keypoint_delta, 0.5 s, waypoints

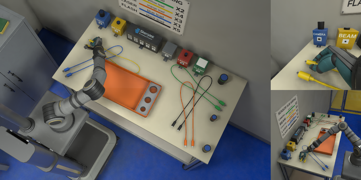R -327 1608 911, -62 68 38, 53 0 85, 3, tips 14 29 104, 13 51 105, 6 37 59. Base. Camera 1619, -3 94 34, 100 3 0

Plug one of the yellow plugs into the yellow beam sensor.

R500460500502501504497501497t500509497i501491498m500500496 B500500500
